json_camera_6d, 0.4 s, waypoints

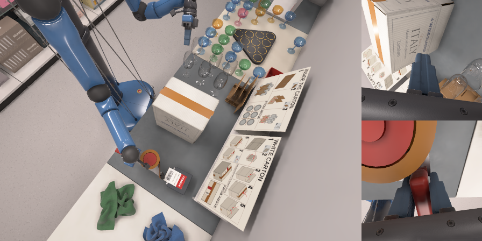R -263 210 959, -20 27 94, -38 87 -33, 26. L 33 -416 916, -10 92 39, 28 -35 89, 0. Base. Camera 1105, 7 -32 -94
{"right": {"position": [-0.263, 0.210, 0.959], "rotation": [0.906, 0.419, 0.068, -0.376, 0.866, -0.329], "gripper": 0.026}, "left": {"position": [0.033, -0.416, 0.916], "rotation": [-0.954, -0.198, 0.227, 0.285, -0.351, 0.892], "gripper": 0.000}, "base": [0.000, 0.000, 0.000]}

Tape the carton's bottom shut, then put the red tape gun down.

{"right": {"position": [-0.263, 0.213, 0.959], "rotation": [0.906, 0.419, 0.069, -0.377, 0.869, -0.320], "gripper": 0.000}, "left": {"position": [0.033, -0.412, 0.915], "rotation": [-0.953, -0.194, 0.231, 0.288, -0.359, 0.888], "gripper": 0.000}, "base": [0.000, -0.002, -0.001]}
